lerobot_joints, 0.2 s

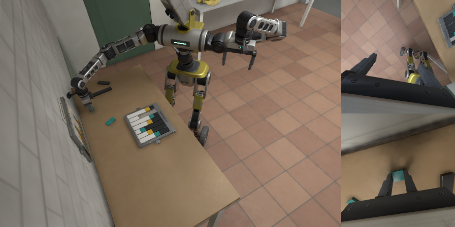R joints 67 53 -68 52 77 -85 40, 518 -479 18, 0 0 -100, -67 -74 0, 29. L joints 170 67 -132 107 -54 115 -143, 301 349 377, 0 0 -100, 0 -100 0, 110. Torso joints 414. Base. Camera 1160 377 975, -60 -27 -75, -36 93 -5
{"right_j1.pos": 67.2, "right_j2.pos": 52.5, "right_j3.pos": -67.9, "right_j4.pos": 52.1, "right_j5.pos": 77.1, "right_j6.pos": -84.6, "right_j7.pos": 39.5, "right_grip.pos": 26, "left_j1.pos": 169.6, "left_j2.pos": 66.9, "left_j3.pos": -131.6, "left_j4.pos": 106.6, "left_j5.pos": -54.2, "left_j6.pos": 115.0, "left_j7.pos": -142.9, "left_grip.pos": 100, "t1.pos": 413.7, "forward.pos": 0.0, "left.pos": 0.0, "turn_left.pos": 0.0}

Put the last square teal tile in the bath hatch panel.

{"right_j1.pos": 68.3, "right_j2.pos": 53.3, "right_j3.pos": -67.5, "right_j4.pos": 53.7, "right_j5.pos": 76.9, "right_j6.pos": -86.3, "right_j7.pos": 40.3, "right_grip.pos": 17, "left_j1.pos": 169.7, "left_j2.pos": 67.0, "left_j3.pos": -131.6, "left_j4.pos": 106.7, "left_j5.pos": -54.2, "left_j6.pos": 115.0, "left_j7.pos": -143.0, "left_grip.pos": 100, "t1.pos": 413.6, "forward.pos": -0.2, "left.pos": 0.0, "turn_left.pos": 0.0}
